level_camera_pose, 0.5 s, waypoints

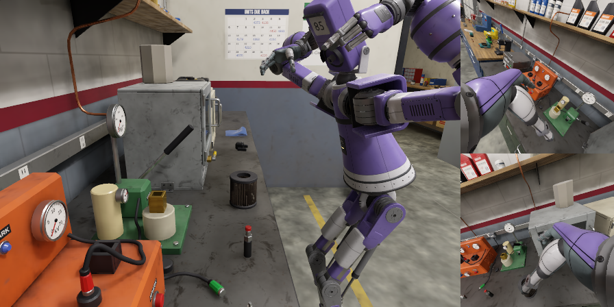R 178 38 1136, -28 65 -71, -94 -4 33, 96, tips 15 -12 123, 21 106 124, 4 106 125, -13 107 122. L 238 -27 734, -69 63 34, 43 -2 90, 72, tips 15 12 123, 15 -106 124, 6 -43 74, -10 -40 66. Camera 1388, 0 31 95, 100 0 0
R545509534472565429406496533096t500500500i500500500m500500500r500500500 L559493434431563534543498590072t500500500i500500500m500500500r500500500

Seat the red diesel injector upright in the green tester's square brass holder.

R545510534472565429406496533096 L523509434429564529541504591071
